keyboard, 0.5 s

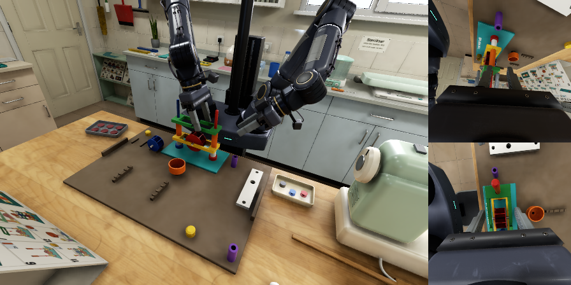R -15 333 612, 31 94 -15, -43 0 -90, 66. L 112 313 552, -71 69 12, -17 -1 -99, 33. Base. Camera 491, 4 56 83, 100 -7 0

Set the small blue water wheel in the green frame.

R> a41 r52 w18 x14
